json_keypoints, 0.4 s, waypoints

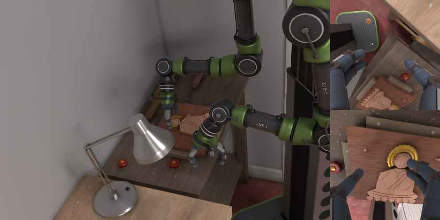R 369 -329 104, 0 -1 -100, -45 -89 1, 82, tips 0 -50 146, 12 49 147, -12 49 147. L 335 28 160, -1 -1 -100, 99 -17 -1, 75, tips 0 47 145, 12 -45 147, -12 -45 146. Base. Camera 631 1034 1275, -14 -77 -63, -94 30 -16
{"right": {"points": [369.2, -327.8, 224.1, 392.1, -283.6, 103.5, 345.7, -374.9, 104.7], "thumb": [0.0, -50.5, 145.8], "index": [11.5, 49.0, 146.6], "middle": [-11.5, 49.0, 146.7]}, "left": {"points": [336.5, 28.8, 280.0, 382.1, 19.7, 159.7, 288.9, 35.6, 160.3], "thumb": [0.0, 46.7, 145.2], "index": [11.5, -44.9, 146.7], "middle": [-11.5, -45.1, 146.5]}, "base": [0.0, 0.0, 0.000]}

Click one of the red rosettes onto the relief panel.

{"right": {"points": [413.5, -219.9, 227.9, 408.6, -172.8, 105.9, 419.3, -276.7, 110.2], "thumb": [0.0, -51.9, 145.7], "index": [11.5, 50.3, 146.4], "middle": [-11.5, 50.2, 146.6]}, "left": {"points": [337.1, 28.7, 279.7, 382.6, 19.7, 159.4, 289.5, 35.6, 160.1], "thumb": [0.0, 46.4, 145.2], "index": [11.5, -45.0, 146.6], "middle": [-11.5, -45.6, 145.8]}, "base": [0.1, 0.0, 0.000]}
